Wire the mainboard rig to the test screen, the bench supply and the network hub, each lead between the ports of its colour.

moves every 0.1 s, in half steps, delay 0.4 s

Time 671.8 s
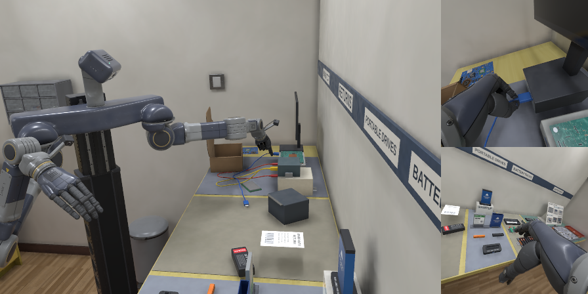C517 R411590450545589501564469430096t515488623i521606624m504606625r487607622l472604602e334622462 L556642694537593499498500400000t513456622i516443626m507455563r490458556l478458551e506580597

L499498499t501517502i499489499m499501510r500501506
Lt501519501i499486499m499501506r500501504l501502507
L499492499t501518501i499486500
L499484501t500507500i499494500m500500502r500500502
L493472504t500501500i499499500r500500502
L484460504i500502500m500500502r500500502l500500501
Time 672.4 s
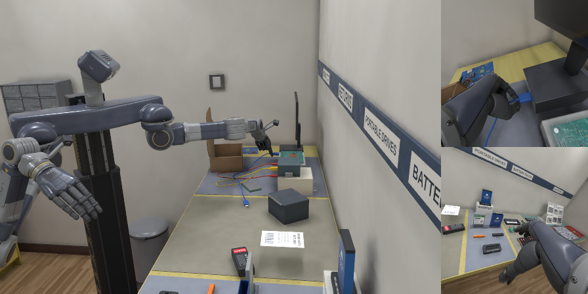C517 R410590450545589501564469430096t515488623i521606624m504606625r487607622l472604602e334622462 L556643695538593499498500400004t515466624i516439625m506456569r490459561l479460556e506581598

L480456502m500500502r500500502
L476460503t500499500m500500502e500470497
L480470505r500501501e499474499
L486482502r500501501
L491492502
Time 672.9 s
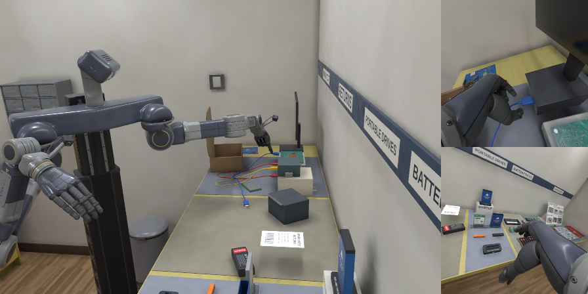C517 R411590450545589501564469430096t515488623i521606624m504606625r487607622l472604602e335622462 L555636695538593499498500400018t515476624i515430625m506456572r490459564l478461559e506578597

L497496500
hold
hold
hold
Le502516496
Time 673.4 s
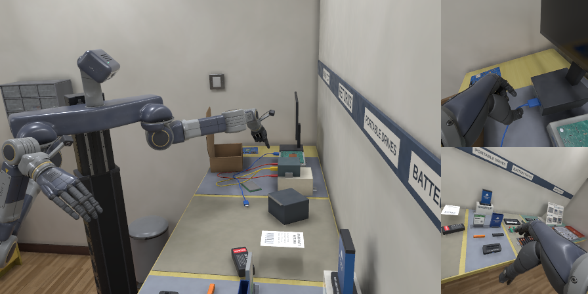C517 R411590450545589501564469430096t515488623i521606624m504606625r487607622l472604602e335622462 L551630695538593499498500400017t515476624i515430625m506457574r490460566l478461560e506572597

Le503538492
Le504544496
L499500501500500500500e500544500
Le499546501
hold
hold
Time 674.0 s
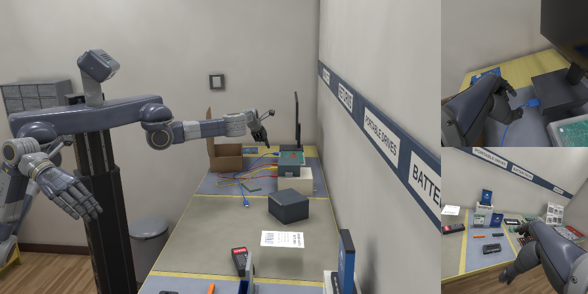C517 R411590450545589501564469430096t515488623i521606624m504606625r487607622l472604602e334622462 L551630695537593499498500400017t515476624i515430625m506457574r490460566l478461560e507576596

L497496500
hold
hold
L496496496500502500500
L492494491500504500500
L487492480500508500500
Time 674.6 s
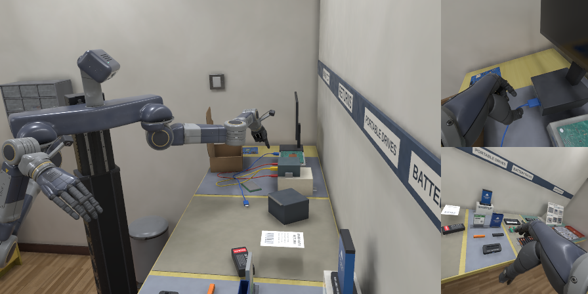C517 R411590450545589501564469430096t515488623i521606624m504606625r487607622l472604602e334622462 L551630695537593499498500400017t515476624i515430625m506457574r490460566l478461560e506584596

L480488467500512500500
L474482448500518500500
L467476435500522500500
L462472423500526500500
L460472418500530500500
